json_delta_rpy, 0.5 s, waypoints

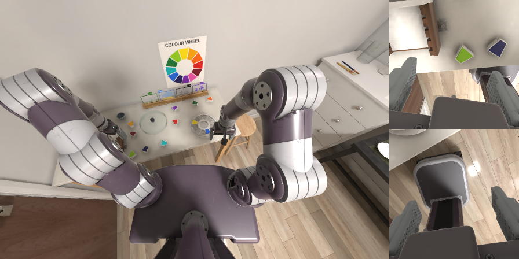R 320 -140 986, 0 0 -100, 0 -100 0, 94. L 323 433 984, 0 0 -100, 0 -100 0, 94. Base. Head 0 60. Camera 8 2 1620, 50 0 -87, 0 -100 0

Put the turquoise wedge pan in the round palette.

{"right": {"position": {"x": -0.1, "y": -0.8, "z": -53.2}}, "left": {"position": {"x": -0.1, "y": -0.3, "z": -54.5}}, "base": {"forward": -0.2, "left": 0.1, "turn_left": 0.0}}
